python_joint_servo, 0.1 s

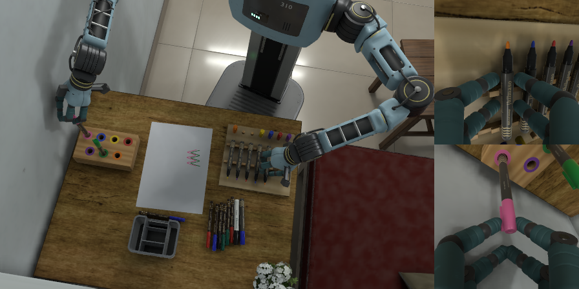R joints 109 48 -109 72 75 -67 -26, 672 -396 192, 51 -26 -82, 57 82 9, 10, tips 19 -11 129, 19 15 131, -19 5 127, -19 -4 128. L joints 95 58 -110 104 -80 55 -32, 489 184 30, 11 -35 -93, 27 -89 37, 16, tips 19 16 131, 19 -16 131, -19 -16 131, -19 16 131. Torso joints 576. Base. Camera 957 171 1235, -36 -13 -93, -44 90 4
right.servo_j([1.899, 0.845, -1.900, 1.257, 1.311, -1.174, -0.455])
right.gripper.move(0.010)
right.move_thumb(0.019, -0.011, 0.129)
right.move_index(0.019, 0.015, 0.131)
right.move_middle(-0.019, 0.005, 0.127)
right.move_ring(-0.019, -0.004, 0.128)
left.servo_j([1.657, 1.007, -1.918, 1.816, -1.390, 0.958, -0.557])
left.gripper.move(0.016)
left.move_thumb(0.019, 0.016, 0.131)
left.move_index(0.019, -0.016, 0.131)
left.move_middle(-0.019, -0.016, 0.131)
left.move_ring(-0.019, 0.016, 0.131)
torso.move(0.576)
base.move(0.000, 0.000, 0.000)

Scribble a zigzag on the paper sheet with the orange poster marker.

right.gripper.move(0.000)
right.move_thumb(0.019, 0.024, 0.102)
right.move_index(0.020, -0.037, 0.071)
right.move_middle(-0.019, -0.036, 0.081)
right.move_ring(-0.019, 0.037, 0.080)
left.gripper.move(0.000)
left.move_thumb(0.019, 0.012, 0.131)
left.move_index(0.019, -0.011, 0.131)
left.move_middle(-0.019, -0.011, 0.131)
left.move_ring(-0.019, 0.012, 0.131)
